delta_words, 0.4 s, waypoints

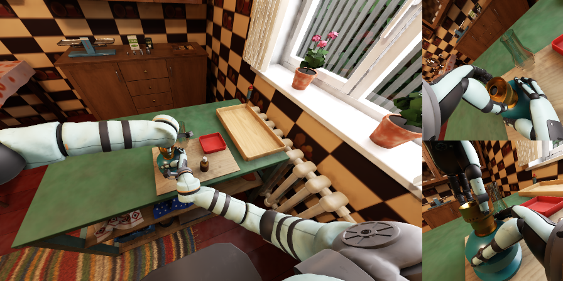R -155 515 361, -80 40 44, 44 -10 89, 81, tips 12 -15 102, 18 89 104, 3 90 105. L -161 452 364, 0 100 0, 56 0 -83, 51, tips 12 -7 104, 18 -71 105, 3 -70 105. Base. Camera 1328, 4 74 67, 100 -5 0

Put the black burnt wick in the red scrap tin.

R up 13 tipnear 2 ccw 2 tipright 2 close 6t498507502i500492501m500495500 L up 23 near 2 tipaway 1 tipright 1 close 15t501483498i499512499m500505499 B500500500
